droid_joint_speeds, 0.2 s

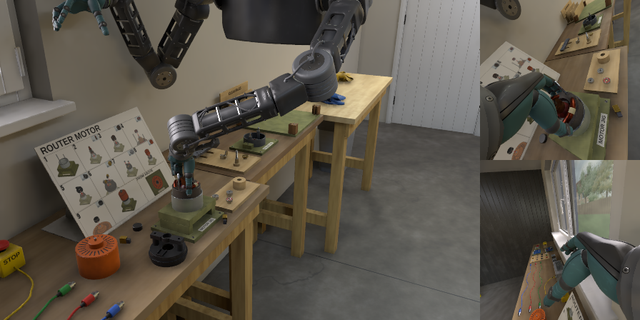R joints 2 27 31 142 45 -80 49, 468 -343 1401, 55 51 -66, 82 -50 29, 96, tips 15 -12 123, 21 106 124, 4 106 125, -13 107 122. L joints 57 5 -93 61 102 -65 -90, 406 -87 968, 0 0 -100, 72 70 0, 74, tips 15 -4 125, 24 -93 126, 7 -93 125, -11 -43 56. Torso joints 765. Base. Camera 1352 593 1548, -81 -43 -40, -47 88 -1

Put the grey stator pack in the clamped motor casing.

[-0.01, 0.00, 0.00, 0.00, 0.00, 0.00, 0.00, 0.00, 0.000, 0.000, 0.000, 0.000, 0.000, 0.000, 0.000, 0.000, 0.000, 0.000, 0.000, 0.000, -0.06, -0.05, 0.01, -0.13, -0.01, 0.01, -0.09, 0.38, 0.000, 0.000, 0.000, 0.000, 0.000, 0.000, 0.000, 0.000, 0.000, 0.000, 0.000, 0.000, 0.002, 0.000, 0.000, 0.00]
